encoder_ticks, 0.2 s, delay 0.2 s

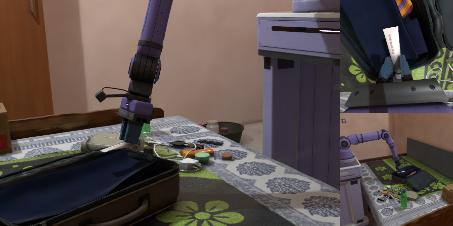R joints 1 79 7 81 -68 5 62, 938 -15 166, 31 4 -95, 9 -100 -2, 19. Camera 1317 1105 511, -40 -89 -23, -91 42 -4
2056,2946,2130,2968,1271,2104,2755,19

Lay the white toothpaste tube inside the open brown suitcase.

2111,3026,2341,2822,1291,2273,2516,0
